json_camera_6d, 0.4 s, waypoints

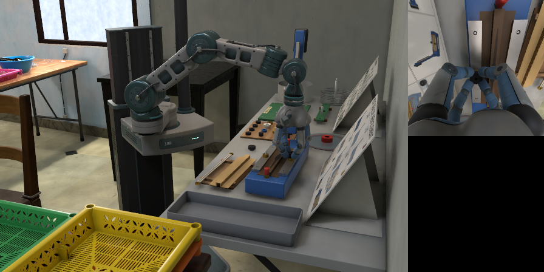R 279 52 1399, 2 94 34, -35 -31 89, 20, tips 0 -19 157, 19 0 157, 0 20 157, -20 0 157. Base. Camera 613, -2 -94 -33
{"arm": {"position": [0.279, 0.052, 1.399], "rotation": [-0.937, 0.136, -0.322, -0.349, -0.307, 0.885], "gripper": 0.020, "thumb": [0.000, -0.019, 0.157], "index": [0.019, 0.000, 0.157], "middle": [0.000, 0.020, 0.157], "ring": [-0.020, 0.000, 0.157]}, "base": [0.000, 0.000, 0.000]}

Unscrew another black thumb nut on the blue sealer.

{"arm": {"position": [0.278, 0.051, 1.400], "rotation": [-0.727, 0.246, -0.641, -0.686, -0.224, 0.693], "gripper": 0.005, "thumb": [0.000, 0.004, 0.143], "index": [-0.016, 0.000, 0.133], "middle": [0.000, -0.014, 0.134], "ring": [0.014, 0.000, 0.135]}, "base": [0.000, 0.000, 0.000]}
